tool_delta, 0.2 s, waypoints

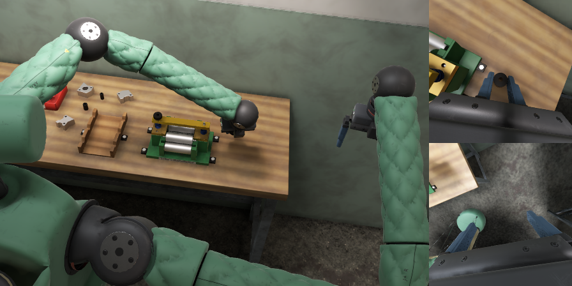R 430 843 731, 0 100 0, 97 0 -25, 110. L 134 1153 1055, -7 88 48, 99 0 14, 29. Base. Camera 1228, 4 76 65, 100 -6 0

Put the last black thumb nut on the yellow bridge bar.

R500500500500500500500 L499500497500525500472 B500500500
